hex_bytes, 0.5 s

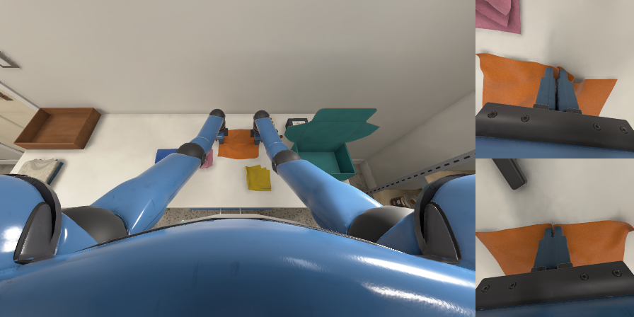R 118 829 536, 0 100 0, 0 0 -100, 2. L -102 829 545, 0 100 0, 0 0 100, 7. Base. Head 0 63. Camera 842, 0 89 46, 100 0 0

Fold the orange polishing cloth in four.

7E37F16B28117FF800FFF8228026DE7E47FF800FFF800800800800800
